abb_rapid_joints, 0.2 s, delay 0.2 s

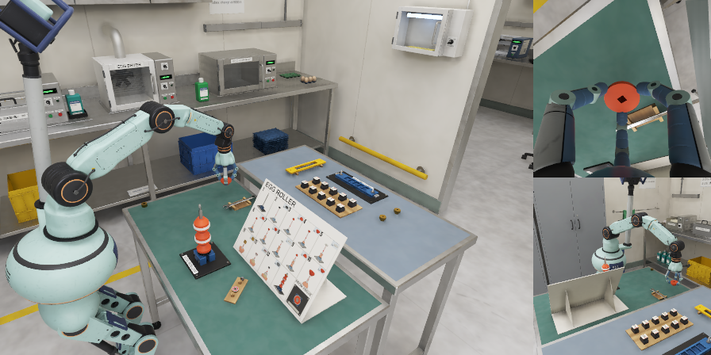R joints -14 54 58 -2 59 73, 622 156 77, 1 0 -100, 53 -85 0, 47, tips 0 -32 146, 27 16 146, -28 16 146. Torso joints 262. Base. Camera -50 -1179 902, 49 72 -48, 83 -56 1
MoveAbsJ [-13.5,53.5,58.3,-2.2,59.2,72.6], vmax, fine, tool0;
g_MoveTo 47.4;
Set_thumb [0.0,-31.7,146.2];
Set_index [27.4,15.6,146.3];
Set_middle [-27.6,15.8,146.3];
Set_torso [262.2];
Set_base [0.0,0.0,0.0];

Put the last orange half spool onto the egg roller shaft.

MoveAbsJ [-7.5,37.7,80.5,-0.9,53.3,84.6], vmax, fine, tool0;
g_MoveTo 32.4;
Set_thumb [0.0,-26.4,144.7];
Set_index [19.6,11.7,144.2];
Set_middle [-19.8,11.8,144.1];
